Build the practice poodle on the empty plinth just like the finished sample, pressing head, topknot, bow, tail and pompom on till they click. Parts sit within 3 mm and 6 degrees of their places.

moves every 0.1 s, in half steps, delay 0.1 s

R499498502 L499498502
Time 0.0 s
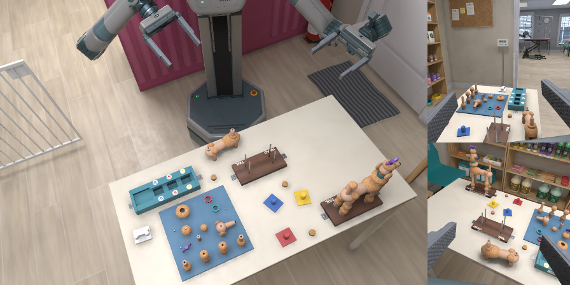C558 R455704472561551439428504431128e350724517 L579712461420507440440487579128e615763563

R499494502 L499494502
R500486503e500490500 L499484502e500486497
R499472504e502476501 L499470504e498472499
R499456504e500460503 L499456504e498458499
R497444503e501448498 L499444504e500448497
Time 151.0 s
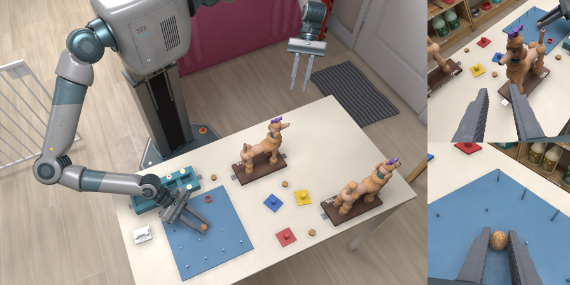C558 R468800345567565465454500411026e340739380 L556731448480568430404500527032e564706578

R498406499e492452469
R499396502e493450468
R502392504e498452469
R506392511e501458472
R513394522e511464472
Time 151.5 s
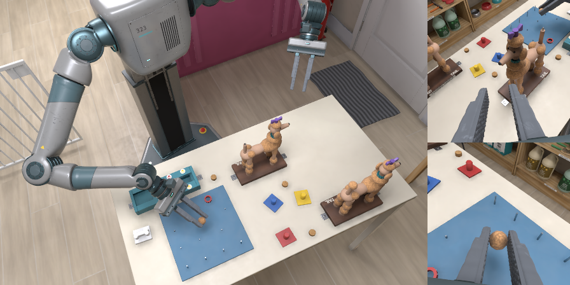C558 R468780345567565464454500411026e338730374 L556731448480568430404500527032e564705578

R523400538500498500500
R534406553
R546416572500496500500
R554426584500496500500
R562434593500494500500e589518482
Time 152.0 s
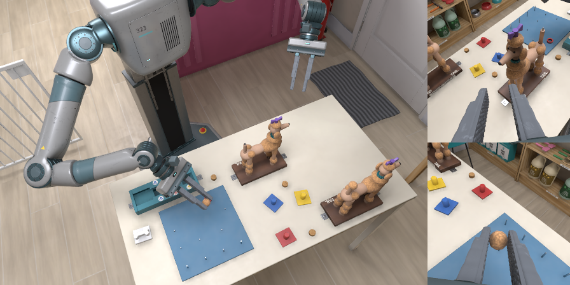C558 R475760355568565465455500411026e344726369 L556731448481568430404500527032e564706578

R565442596e602518483
R566444597500496500500e614516485
R565446599500496500500
R564444598500494500500
R562446599500494500500
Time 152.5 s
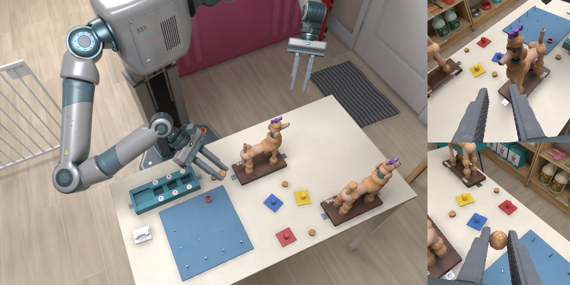C558 R490747376569565468458499409026e366730366 L556731448480568430404500527032e564705578

R562446599500494500500
R562452599e637500513
R561468595501496498500e626502522
R556490588
R543502566500496500500
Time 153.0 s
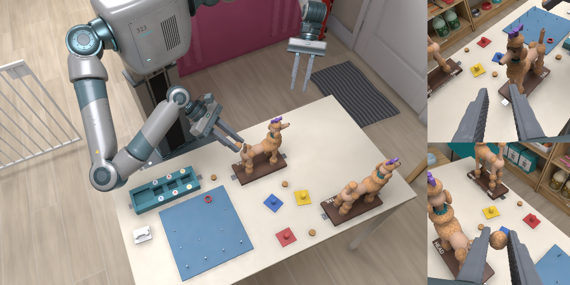C558 R504738397570565470461500408026e395731368 L556731448480568430404500527032e564705578

R527506545
R512504523
R502502510
R497500503501500498500
hold
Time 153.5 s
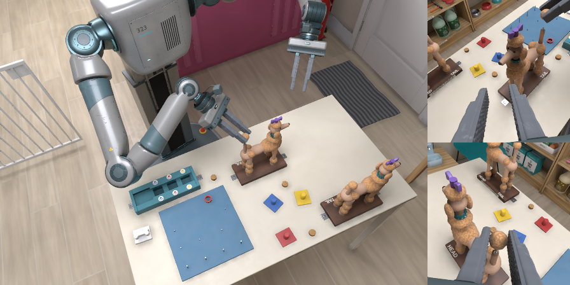C558 R509739404570565471462499407026e406733372 L556731448480568430404500527032e564705578

hold
R497512500
R497524500
R496532499498500499500
R496530499
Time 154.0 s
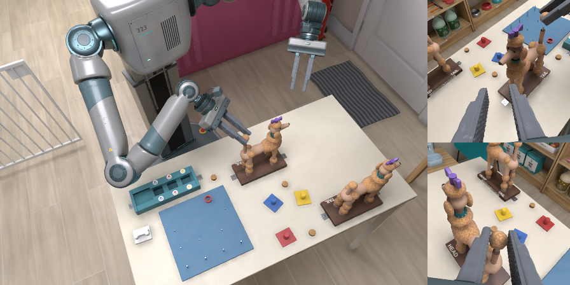C558 R509742404570565471462500407026e405735373 L556731448480568430404500527032e564705578

R496526502
R496522502
R497516500
R497512500
R497508500
